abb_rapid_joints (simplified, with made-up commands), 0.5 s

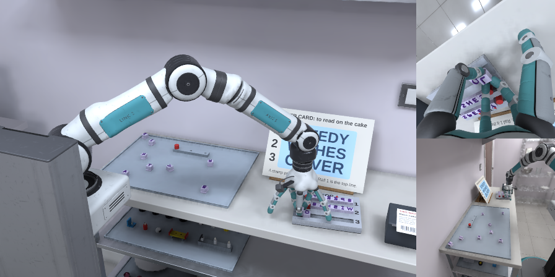R joints 55 55 72 -1 51 -61, 435 -549 41, 0 -3 -100, 99 10 0, 19, tips 0 -18 146, 89 -29 145, 10 14 146, -10 14 146, -89 -29 145. Torso joints 750. Base. Camera -716 -707 860, 83 34 -45, 37 -93 -2
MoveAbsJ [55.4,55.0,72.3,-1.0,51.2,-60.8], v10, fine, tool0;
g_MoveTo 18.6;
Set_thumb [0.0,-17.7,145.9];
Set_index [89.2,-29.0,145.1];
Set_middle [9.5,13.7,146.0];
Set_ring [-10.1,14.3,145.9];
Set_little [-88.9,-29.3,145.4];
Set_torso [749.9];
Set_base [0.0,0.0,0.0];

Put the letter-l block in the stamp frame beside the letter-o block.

MoveAbsJ [55.8,56.1,70.8,0.1,53.3,-61.9], v20, fine, tool0;
g_MoveTo 25.6;
Set_thumb [0.0,-22.2,146.0];
Set_index [88.8,-28.8,145.2];
Set_middle [11.8,17.3,146.3];
Set_ring [-12.6,17.6,146.1];
Set_little [-88.8,-29.3,145.5];
Set_base [-0.1,-0.1,0.0];
